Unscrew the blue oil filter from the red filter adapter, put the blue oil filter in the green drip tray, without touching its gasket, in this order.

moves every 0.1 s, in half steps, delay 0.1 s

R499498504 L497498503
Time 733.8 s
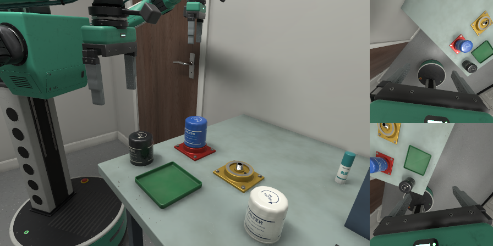C523 R466533362500600501473501404110e379493332 L509513475499600500473500404110e470471557

R503500509500514500500
R513504520500534500500
R523510534500558500500
R532516547500582500500
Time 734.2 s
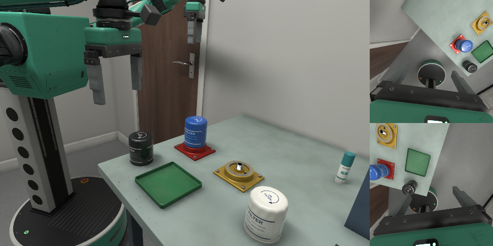C523 R468534365500600501451501413110e382492333 L509512475499600500473500404110e470471557

R539520558500600500500e551486526 L499500502
R544522563498610499500e555482531
R546522564498614499500e560482537
R546522564501616498500e561484539
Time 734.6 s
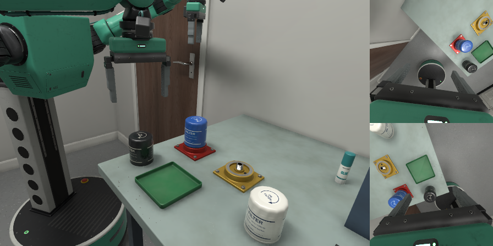C523 R478539378500600500404500472110e393489339 L509513475499600500473500404110e470471557

R546522564501616498500
R546522564501616498500
R544526563501616498500
R544526563501618498500e557490548
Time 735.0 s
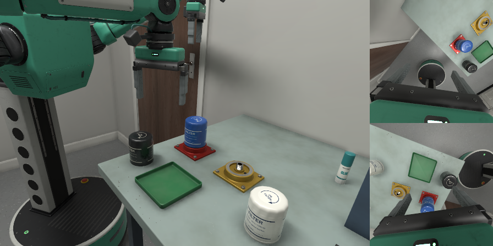C523 R488545391500600501416500554110e405487348 L509513475499600500473500404110e470471557

R544526563500618500500e559488555
R544524561498614499500e558492557
R544526561499616498500e557496559
R544526561501616498500e553498560
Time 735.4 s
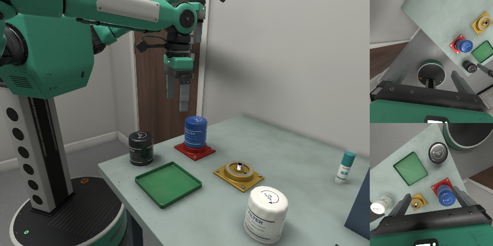C523 R497550402499600501475499597110e414484357 L509513475499600500473500404110e470471557

R544528561501616498500e554502564 L498498501
R543532559501616498500e553504566
R538530553501606498500
R532526547501592498500
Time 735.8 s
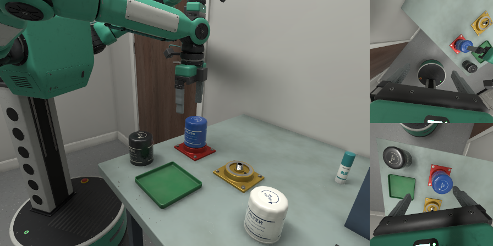C523 R507557415500600501556499583110e425484369 L510513475499600500473500404110e470470557

R525522537501572498500
R516514524499550498500
R509508513500530500500
R501502504500512500500
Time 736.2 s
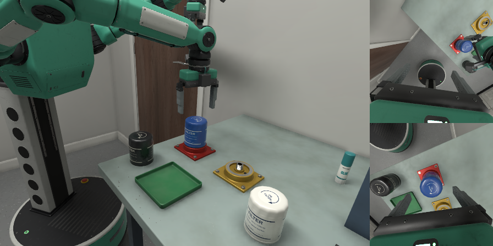C523 R512561422500600501589499545110e431485379 L510513475499600500473500404110e470470557

hold
hold
hold
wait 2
R496496501
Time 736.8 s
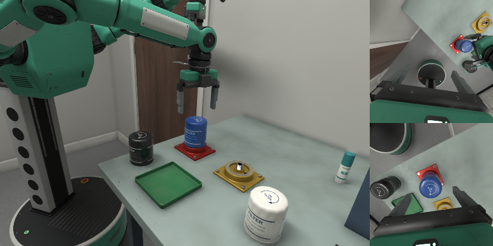C523 R512562422500600501589499545110e431485379 L509513475499600500473500404110e470470557

hold
hold
R498500499500506500500
R496518499500530500500
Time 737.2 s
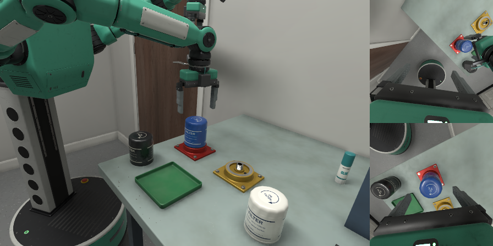C523 R512561422500600501590499543110e431485379 L509513475499600500473500404110e470470557

R494538498500558500500
R496558499500580500500
R496568499501590498500e516518517
R496564499501590498500
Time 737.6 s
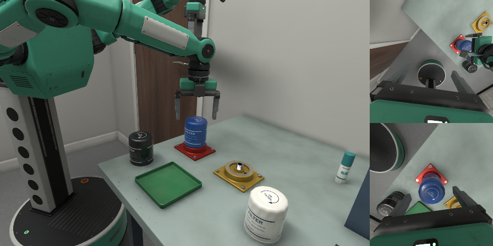C523 R511571422500600501600500500110e432486380 L509513475499600500473500404110e470470557

R498550499501584498486
R498530499500562500500
R496516499500540500460
R498504501500520500460
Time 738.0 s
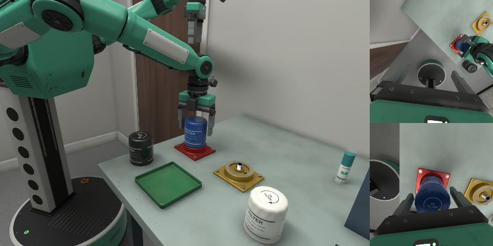C523 R511581422500600501586500449086e434488383 L510513475499600500473500404110e470470557

R496500501500506500460
R493500502500502500490
R493500502500502500490
R493500502501502498490
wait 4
R496500501500486500500
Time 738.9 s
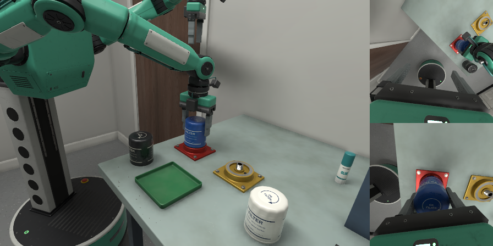C523 R512581422500600501583500445075e435488383 L510513475499600500473500404110e470470557

R496500501500466500500
R498498501500438500500
R498498501500414500500
R498498501500398500500
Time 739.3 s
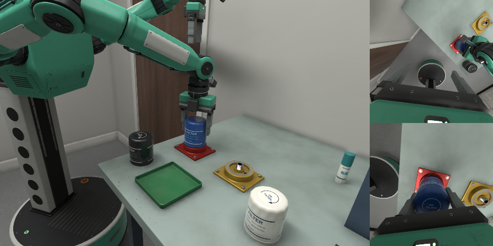C523 R512581422500600501593500464075e434490382 L509513475499600500473499404110e470470557

R498498499500390500500
R498496499500390500500
R498496501500390500500e504520495
R499496502500388500500
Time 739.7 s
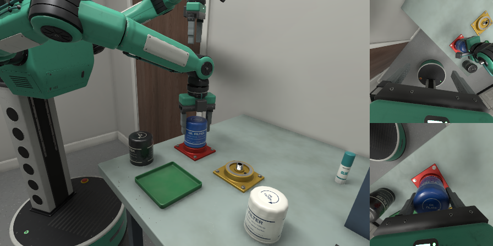C523 R511581421500600501592499540075e434494379 L509513475499600500473500404110e470471557

R499496502500388500500
R499494502498388499500
R501494502498388499500
R501494502498388499500
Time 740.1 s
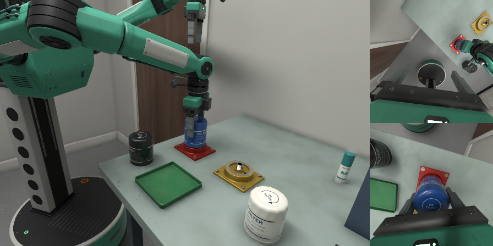C523 R511581421500600501523499597075e434499376 L510513475499600500473500404110e470470557

R501494504498388499500
R501492504498390499500e503512503
R501492504498388499500e505510506
R500492506498388499500
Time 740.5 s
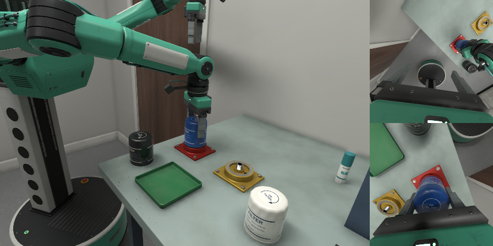C523 R511581421500600501453499588075e433501375 L509513475499600500473500404110e470470557

R500492506498386499500
R500492506498388499500
R500492508498390499500
R500492508498388499500
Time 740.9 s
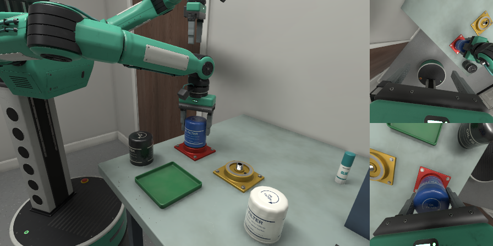C523 R512581421500600501401500515075e433505374 L510513475499600500473500404110e470471557

R500492508500388500500e506508508
R498492508500388500500
R498492508500388500500
R498492508500388500500
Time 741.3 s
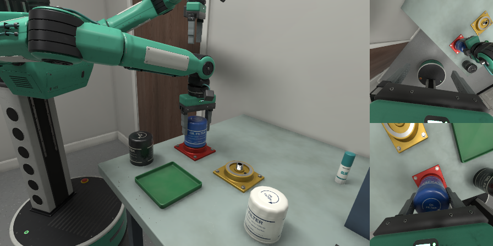C523 R512580421500600501416500446075e433506373 L509513475499600500473500404110e470470557

R496492507500388500500
R496492507500388500500
R496492507500394500500
R496492507500432500500
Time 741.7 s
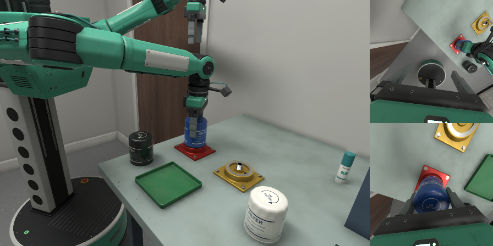C523 R512580421500600501481501402075e433509373 L510513475499600500473500404110e470470557

R496492507500476500500
R496492507500496500500
hold
R496494505500500500514
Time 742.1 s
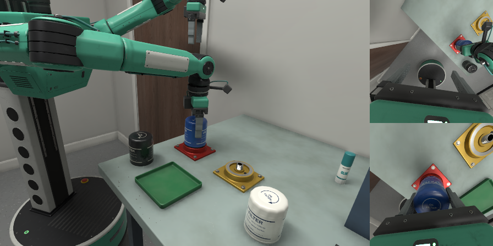C523 R512580421500600501512501401075e433510372 L510513475499600500473500404110e470470557

R496498505
R498502499498508499500
R501504498500546500500e505496510
R501502498500588500500
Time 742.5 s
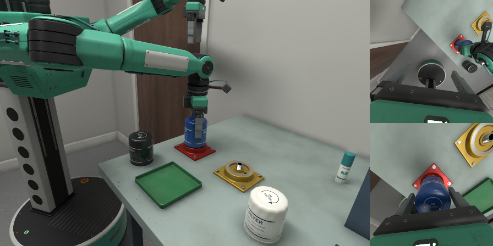C523 R512581421500600501506501400089e433509373 L509512475499600500473499404110e470471557

R498498499500608500500
R496498501500612500500
R496498499501612498500
R498498499501612498500e504492507
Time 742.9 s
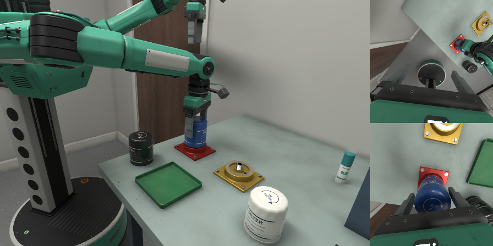C523 R512581421500600501442500418089e434508374 L510513475499600500473500404110e470471557

R498496499501612498500
R498496501500612500500
R498500499502612501500
R498498499502610499500e504492507
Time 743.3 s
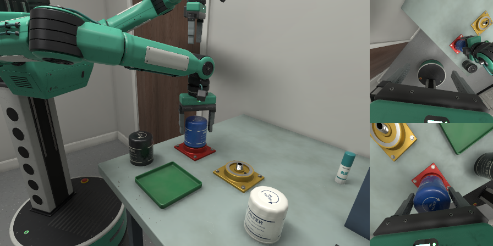C523 R512581421500600500400500497089e434505374 L509513475499600500473500404110e470471557

R498498499501612498500
R498496501500612500500
R496498501500610500500
R498498499500612500500
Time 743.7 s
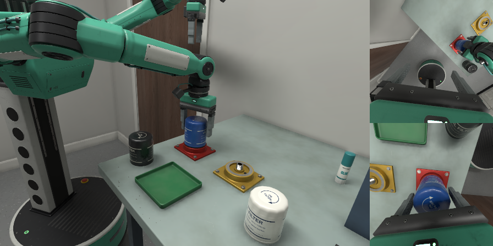C523 R512581421500600501430499572089e434502375 L509513475499600500473500404110e470471557

R498498501501612498500e505486512
R498496501501610498500
R498496499500610500500
R498498499500610500500
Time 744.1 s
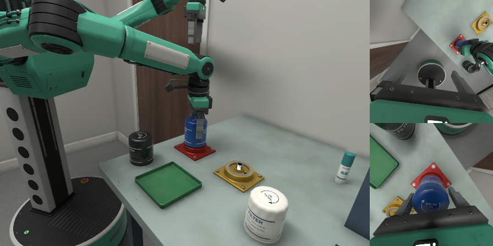C523 R512581421501600501495499600089e434499376 L510513475499600500473500404110e470470557

R498498499500610500500
R496498499500612500500e504486514
R498498499501612498500
R498498501501610498500
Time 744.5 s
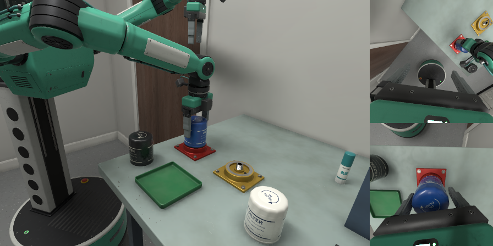C523 R512581421500600501570499572089e434496378 L510513475499600500473500404110e470470557

R498498499500610500500
R498498499500614500500
R498496499500614500500e506482523
R498496501500604500500
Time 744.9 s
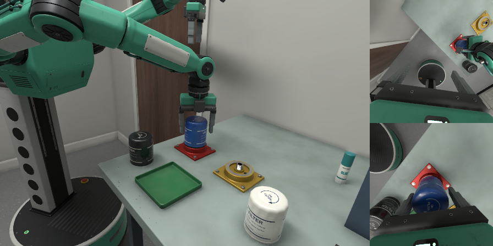C523 R512581421500600501599500487089e434491381 L510513475499600500473500404110e470471557

R498496501500564500500
R496498499500524500500
hold
R498500499501500498460
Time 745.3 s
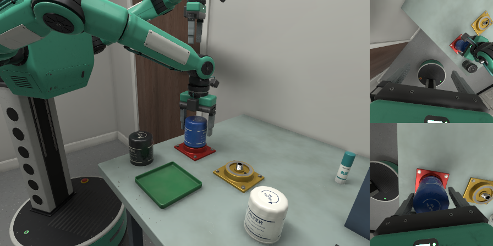C523 R512581421500600500587500450089e435489383 L509513475499600500473499404110e470471557

R498498499501500498460
R498496499500500500460
R499496498500500500490
R501496498500492500490
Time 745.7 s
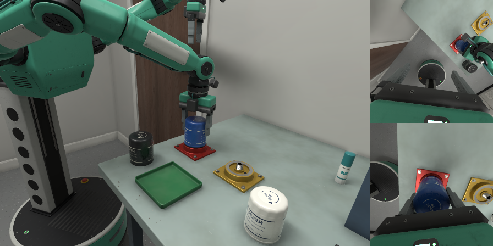C523 R512581421500600501587500450075e435489382 L509513475499600500473499404110e470471557

R501496498500452500490
R500496500500410500500
R501496498500392500500
R501494498500388500500
